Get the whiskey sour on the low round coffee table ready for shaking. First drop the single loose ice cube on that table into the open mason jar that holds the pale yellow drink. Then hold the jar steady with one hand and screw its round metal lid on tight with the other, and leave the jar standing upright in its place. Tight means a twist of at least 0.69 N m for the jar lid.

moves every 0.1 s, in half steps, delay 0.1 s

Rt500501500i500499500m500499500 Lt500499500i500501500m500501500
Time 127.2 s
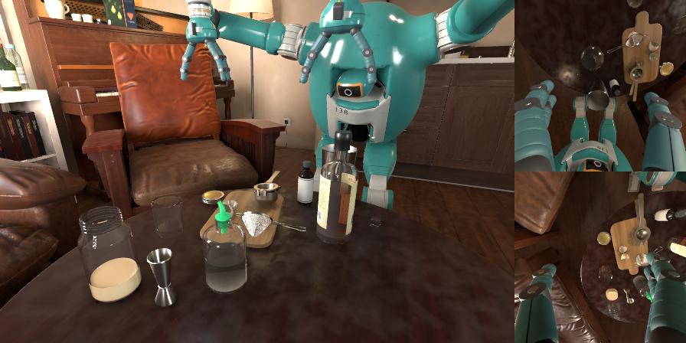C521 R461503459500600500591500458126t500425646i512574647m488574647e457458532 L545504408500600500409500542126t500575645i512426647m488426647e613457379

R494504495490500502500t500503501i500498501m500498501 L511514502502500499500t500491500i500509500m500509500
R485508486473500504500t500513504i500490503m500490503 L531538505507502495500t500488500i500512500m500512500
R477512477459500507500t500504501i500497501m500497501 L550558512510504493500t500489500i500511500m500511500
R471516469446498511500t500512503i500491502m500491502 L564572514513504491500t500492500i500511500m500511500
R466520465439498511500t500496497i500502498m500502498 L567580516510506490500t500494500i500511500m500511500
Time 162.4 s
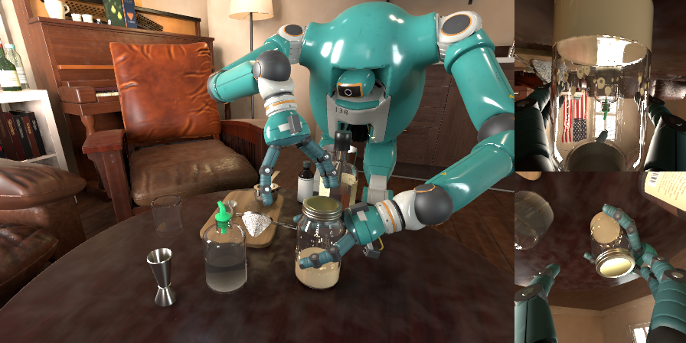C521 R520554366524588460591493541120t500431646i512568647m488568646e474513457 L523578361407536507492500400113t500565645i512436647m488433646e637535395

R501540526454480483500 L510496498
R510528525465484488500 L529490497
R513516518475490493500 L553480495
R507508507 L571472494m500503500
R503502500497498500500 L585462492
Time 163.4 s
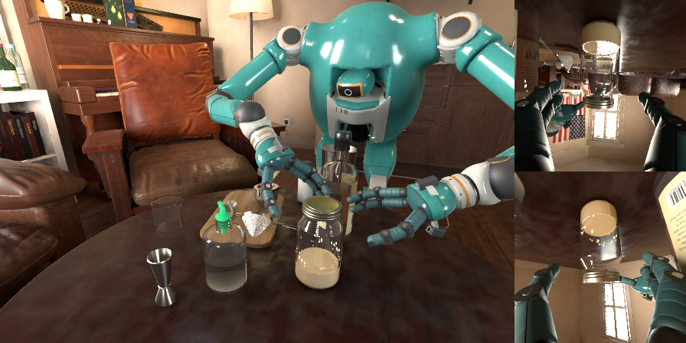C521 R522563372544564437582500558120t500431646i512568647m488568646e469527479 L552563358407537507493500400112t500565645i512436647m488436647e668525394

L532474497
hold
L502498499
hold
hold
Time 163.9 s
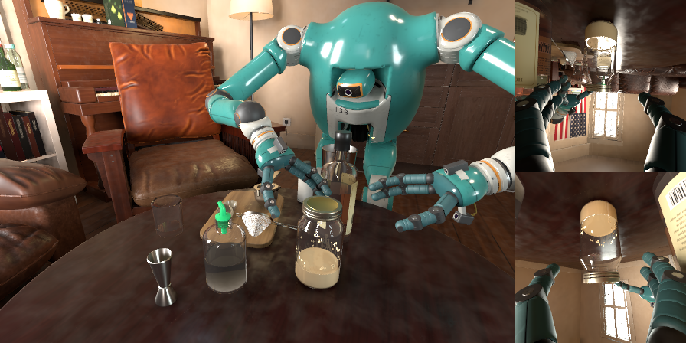C521 R522563372544564437582500558120t500431646i512568647m488568646e469527479 L560557358407536507492500400112t500565645i512436647m488436647e675521395

R508514487t500501500i500499500m500498500
R516528474t500508502i500493502m500492502
R522536465t500502500i500497500m500497500
R521536464t500506501i500495501m500494501
R524538464t500516502i500488502m500487502
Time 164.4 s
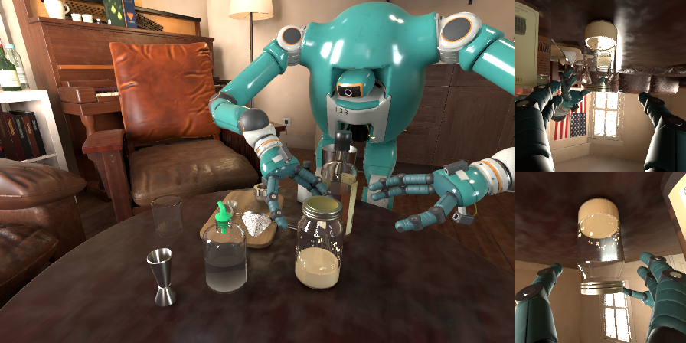C521 R525568368544564437582500558111t500435647i512564648m488563647e473529475 L560558357407536507492500400112t500565645i512436647m488436647e675521395

R525536466t500501500i500499500m500499500
R519530472t500494498i500504498m500506499
R513522481
R506512488
hold
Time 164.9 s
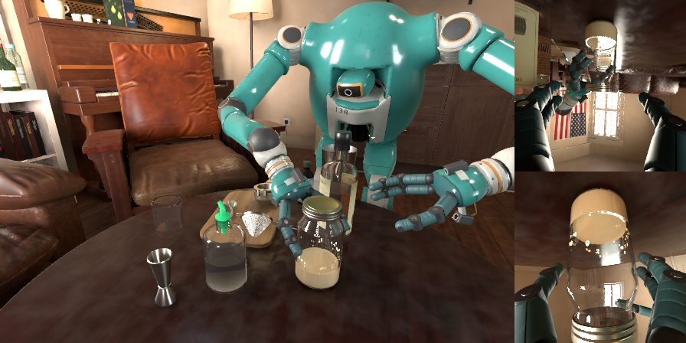C521 R531576360544564438581500558109t500436646i512563647m488562647e481533467 L560557357407536507492500400112t500565645i512436647m488436647e675521395

R500500500
hold
Rt500506500i500495500m500497500
Ri500494500m500496500
Ri500494500m500496500
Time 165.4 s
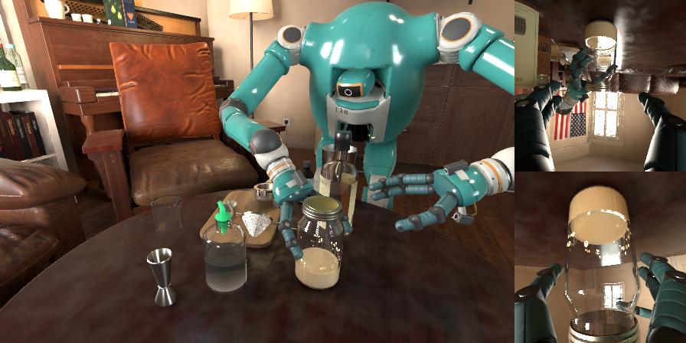C521 R531577359544564437582500558110t500436646i512563646m488563647e481533467 L560557357407536507492500400112t500565645i512436647m488436647e675521395

Ri500494500m500496500
Rt500501500i500494500m500496500
Rt500502500i500494501m500496500
Rt500503500i500494501m500496500
Rt500503500i500494500m500496500
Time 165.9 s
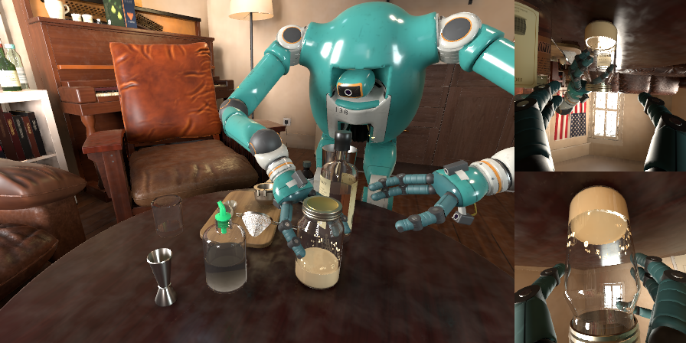C521 R531577359544564437582500558096t500442646i512553646m488557647e481533467 L560557357407536507492500400112t500565645i512436647m488436647e675521395

Rt500503500m500496500
Rt500504500i500501500m500496500
Rt500504500m500496500
Rt500504500m500495500
Rt500504500m500495500
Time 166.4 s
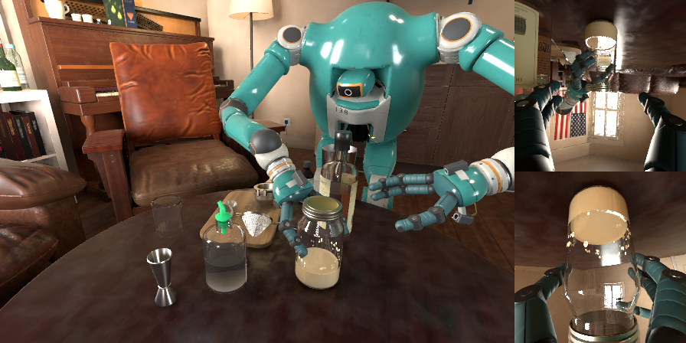C521 R531577359544564437582500558087t500447646i512552647m488551647e481533467 L560557357407536507492500400112t500565645i512436647m488436647e675521395

Rm500495500
Rt500503500m500495500
Rm500501500
Rt500498500m500500499
Rt500511500i500490500m500490500
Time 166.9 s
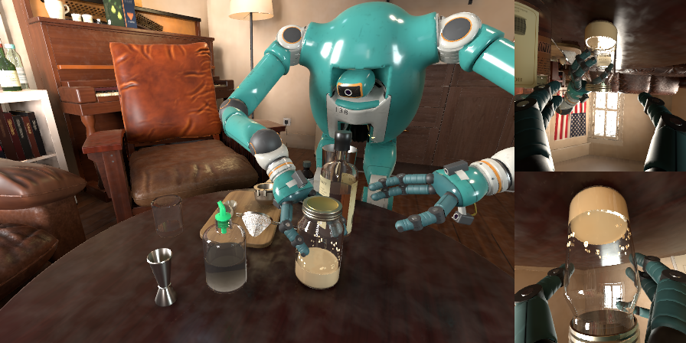C521 R531577359544564437582500558082t500451645i512552647m488548647e481533467 L560557357407536507492500400112t500565645i512436647m488436647e675521395

Rt500525497i500480499m500479498
Rt500534494i500473498m500472497
hold
Rt500534493i500472497m500471496
hold
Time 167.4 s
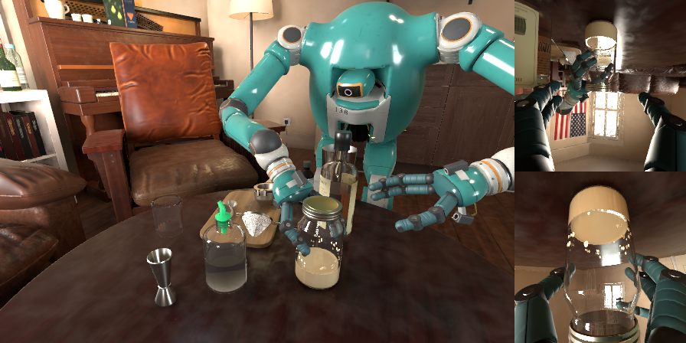C521 R531577359544564437582500558077t500453645i512549647m488546647e481533467 L560557357407536507492500400112t500565645i512436647m488436647e675521395

hold
hold
hold
hold
hold
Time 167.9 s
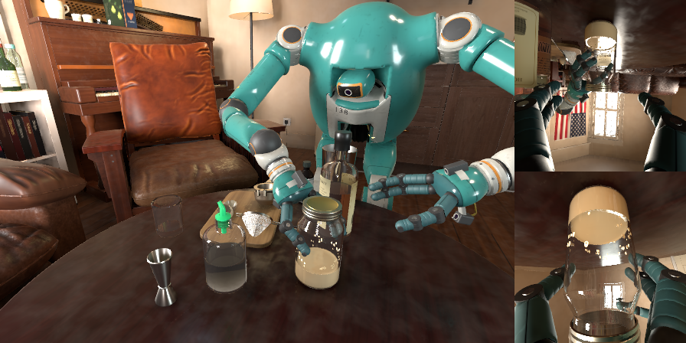C521 R531577359544564438582500558077t500453645i512549647m488546647e481533467 L560557357407536507492500400112t500565645i512436647m488436647e675521395

hold
hold
hold
hold
hold
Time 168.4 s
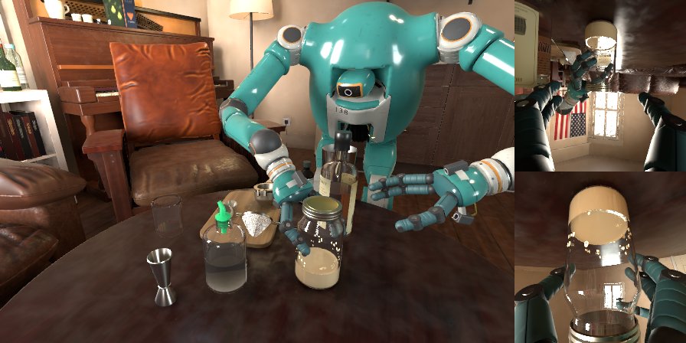C521 R531577359544564438582500558077t500453645i512549647m488546647e481533467 L560558357407536507492500400112t500565645i512436647m488436647e675521395

hold
R500496500
R498480501
R495460503500502500500
R484438511500504500500
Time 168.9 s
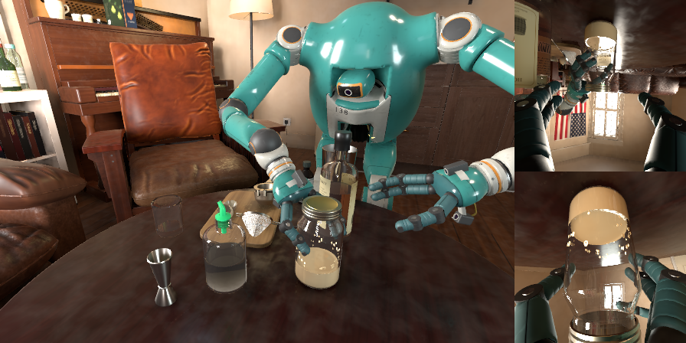C521 R531576360544565438582500558077t500453645i512549647m488546647e481532467 L560558357407536507492500400112t500565645i512436647m488436647e675521395

R469430526500508500500
R451432539500512500500
R442440546503514500500
R438444551503514500500
R438444551503514500500
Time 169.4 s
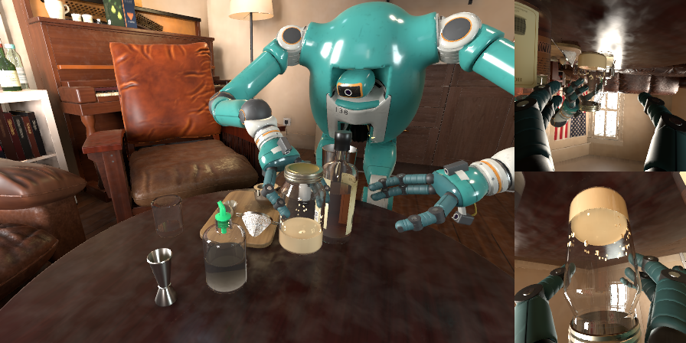C521 R521560367538565435586500550077t500453645i512549647m488546647e471527475 L560558357407536507492500400112t500565645i512436647m488436647e675521395

R436446552503514500500
R433446551503516500500e457458554
R430454546501516502500e462454553
R421462538501516502500e468456552
R413478526503518500500e476464546
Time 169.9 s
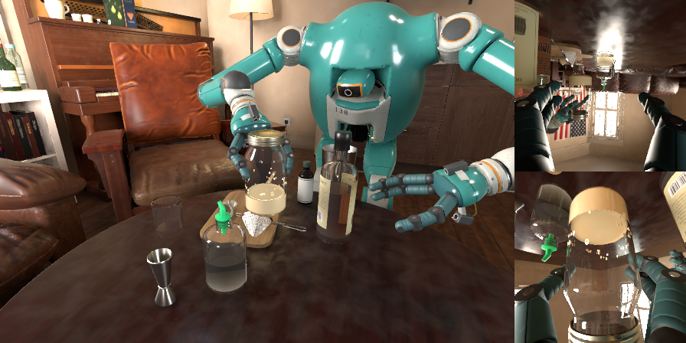C521 R503547380528567431593500537077t500453645i512549647m488546647e460518490 L560557357407536507492500400112t500565645i512436647m488436647e675521395

R408492518503518500500e484474536
R405502510501518502500e486478532
R404506506500518500500e489482527
R403506504498520501500e494486519
R404508499500520503500e496490512
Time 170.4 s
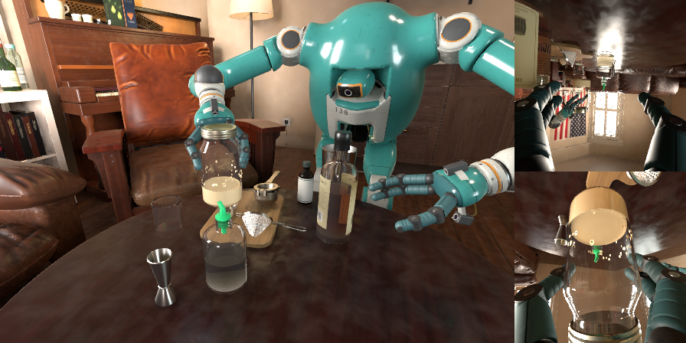C521 R478546384516568428598499521077t500453645i512549647m488546647e455511500 L560558357407536507492500400112t500565645i512436647m488436647e675521395

R411516484500520503500e501504492
R418524467498522501500e508516473
R427532451497522500500e515524455
R433532442497522500500
R438534439498520501500
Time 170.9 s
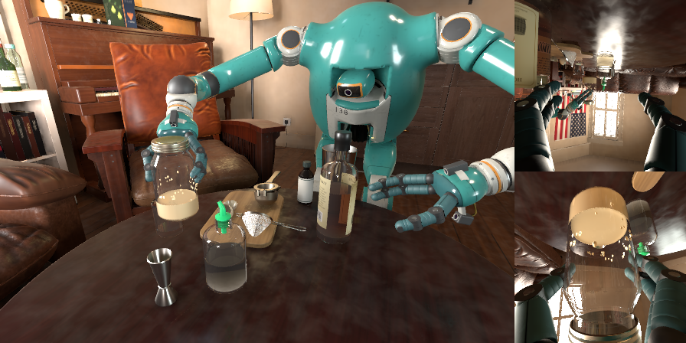C521 R454552378502567426600500502077t500453645i512549647m488546647e457513496 L560557357407536507492500400112t500565645i512436647m488436647e675521395

R441534436498520501500
R439534437497522502500
R439534437497522502500
R443532440498520501500
R450530445498518501500
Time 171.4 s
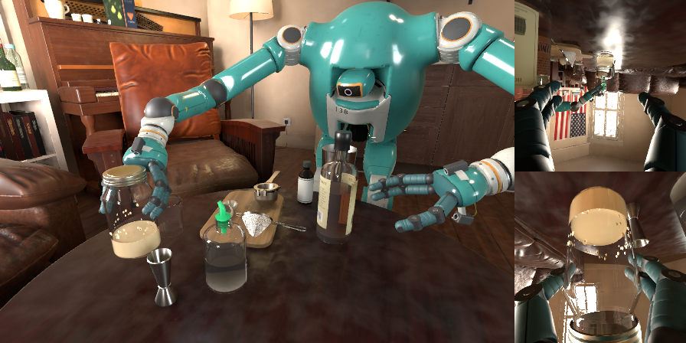C521 R437562361488565425599500484077t500453645i512549647m488546647e465519477 L560558357407536507492500400112t500565645i512436647m488436647e675521395

R468532464498512501500
R485534481498506501500
R495520493
hold
hold
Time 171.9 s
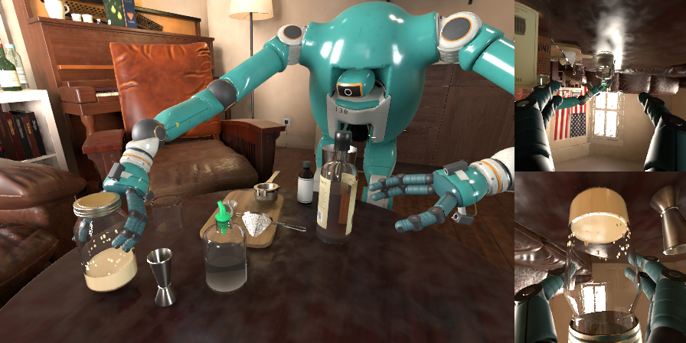C521 R429571352481564426597500475077t500453645i512549647m488546647e473518462 L560558357407536507492500400112t500565645i512436647m488436647e675521395

hold
hold
hold
R500494500
hold
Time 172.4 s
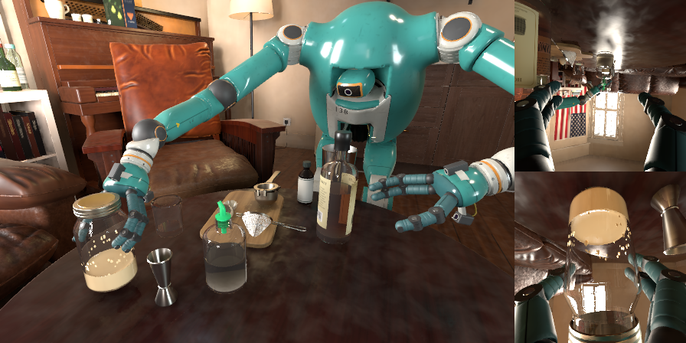C521 R429571352481564426597500475077t500453645i512549647m488546647e473518462 L560558357407536507492500400112t500565645i512436647m488436647e675521395

hold
R500496500
hold
hold
R500512500
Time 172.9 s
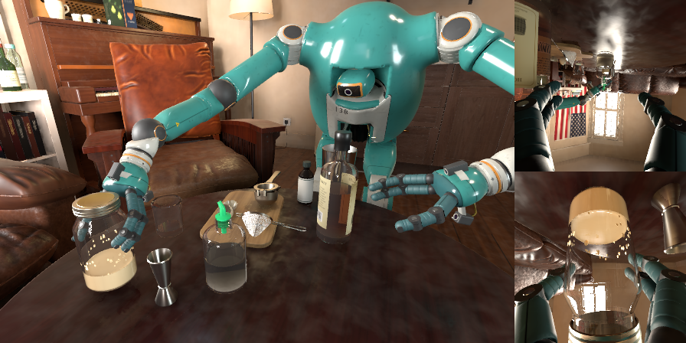C521 R429570352481564426597500475077t500453645i512549647m488546647e473518462 L560558357407536507492500400112t500565645i512436647m488436647e675521395

R500528500
R501534502
R498526501
R498512501
R500504503
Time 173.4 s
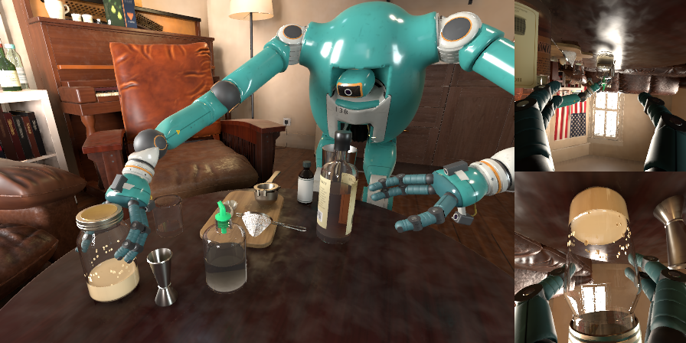C521 R429577352481564425597500475077t500453645i512549647m488546647e476519458 L560558357407536507492500400112t500565645i512436647m488436647e675521395

hold
hold
R501506502t500518499i500485500m500485499
Rt500499500i500500501m500500501
R500506503t500499500i500501500m500501500
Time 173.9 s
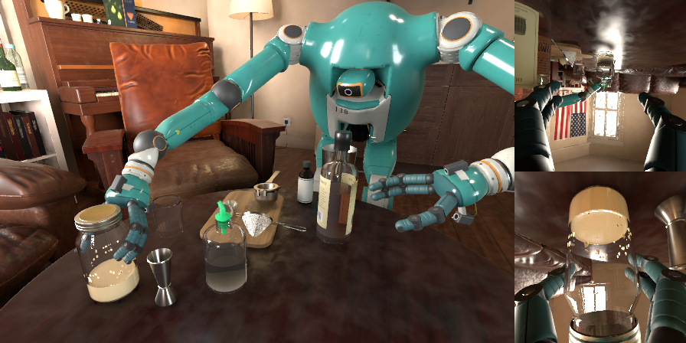C521 R429577352481564425597500475077t500453645i512550647m488546647e477519458 L560557357407536507492500400112t500565645i512436647m488436647e675521395

Rt500498500i500502500m500502500
Rt500497500i500503500m500503500
Rt500491500i500507500m500508500
Rt500484500i500515500m500517499
Rt500487500i500511500m500513500
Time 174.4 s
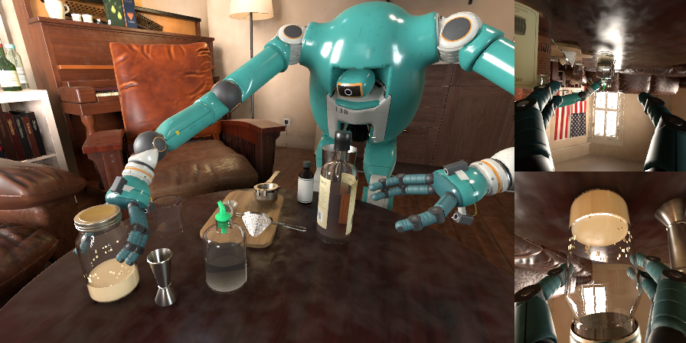C521 R429578352481564426597500475088t500448645i512555647m488551647e477519458 L560558357407536507492500400112t500565645i512436647m488436647e675521395

Ri500504500
hold
hold
hold
hold
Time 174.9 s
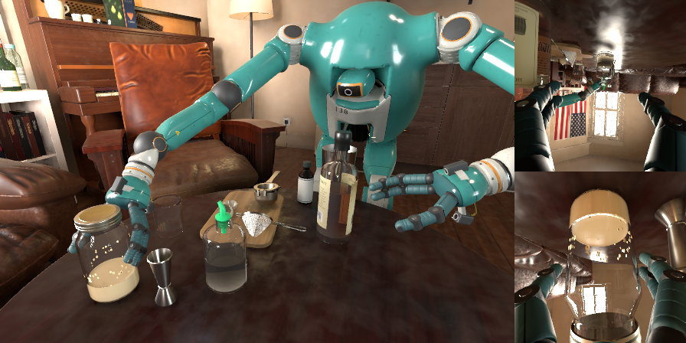C521 R429578352481564426597500475112t500435645i512564647m488564647e477519458 L560557357407536507492500400112t500565645i512436647m488436647e675521395

Ri500500499
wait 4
R502494506
R505484518
R510470532
R514458544
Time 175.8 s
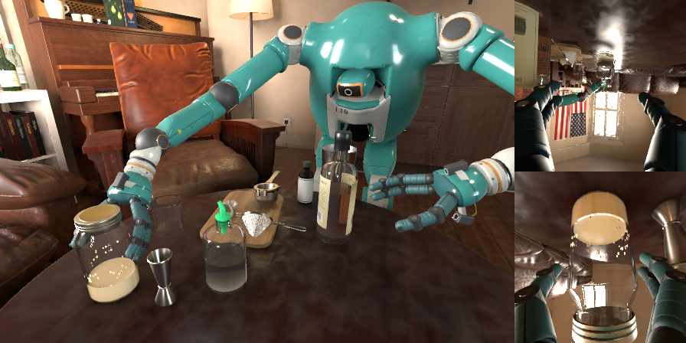C521 R430575355481564426597500475112t500434645i512564646m488564647e474520462 L560558357407536507492500400112t500565645i512436647m488436647e675521395

R517446552
R517434552
R515426546
R511426534
R508436521
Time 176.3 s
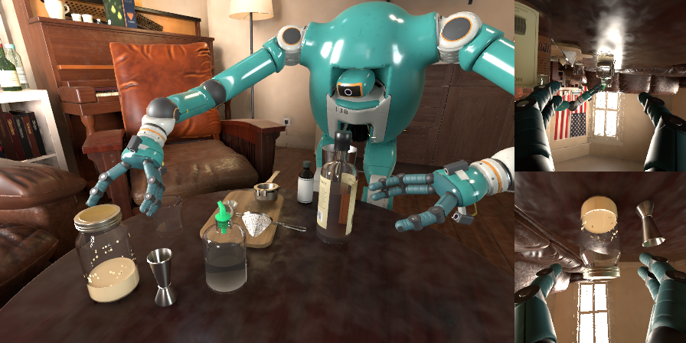C521 R433559368480564426597500474112t500434645i512564646m488564647e463519483 L560557357407536507492500400112t500565645i512436647m488436647e675521395

R505448514
R501466509
hold
R500498500
hold
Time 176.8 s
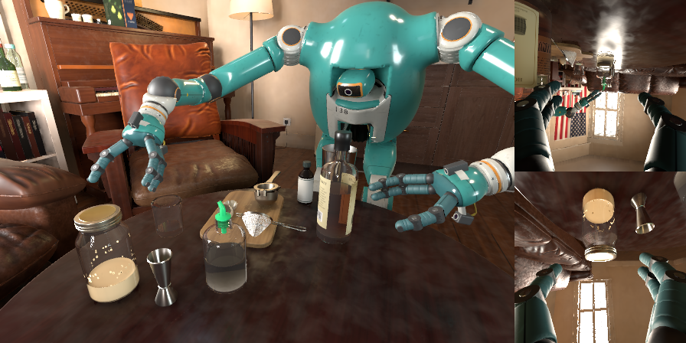C521 R434549371480564426597500474112t500434645i512564646m488564647e459515488 L560558357407536507492500400112t500565645i512436647m488436647e675521395

hold
hold
hold
R502502499
hold
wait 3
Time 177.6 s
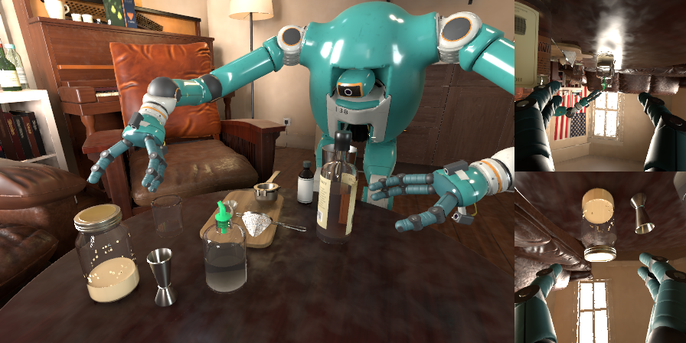C521 R434549370480564426597500474112t500434645i512564646m488564647e459515488 L560557357407536507492500400112t500565645i512436647m488436647e675521395

hold
hold
hold
hold
hold
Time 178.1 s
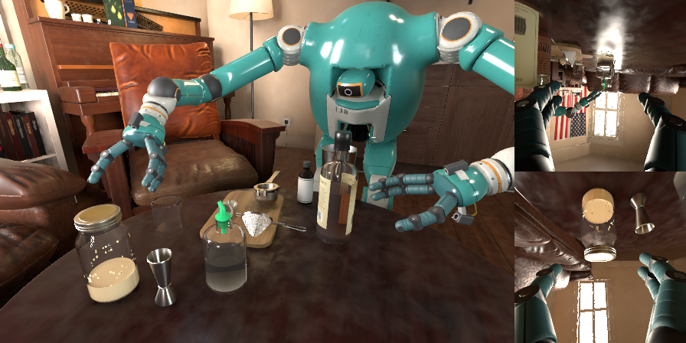C521 R434550370480564426597500474112t500434645i512564646m488564647e459515488 L560557357407536507492500400112t500565645i512436647m488436647e675521395

done
